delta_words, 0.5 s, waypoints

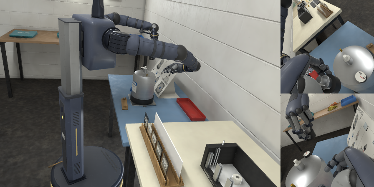R 233 507 1531, -86 50 -3, -3 0 100, 15, tips 15 25 124, 16 68 126, 6 43 73, -10 40 64, -21 39 58. L 136 448 1656, 0 100 0, -17 0 99, 34, tips 14 -22 124, 23 -71 125, 6 -71 125, -10 -42 56, -22 -42 51. Base. Camera 1502, 4 42 91, 99 -10 0

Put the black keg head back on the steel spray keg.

R right 4 down 2 near 2 tipright 1 close 1t500500500i500499500m500501501r500500502l500500501 L left 42 down 12 near 80 tipaway 0 close 14t503477494i500512497m500511496r500500500l500500500 B500500500
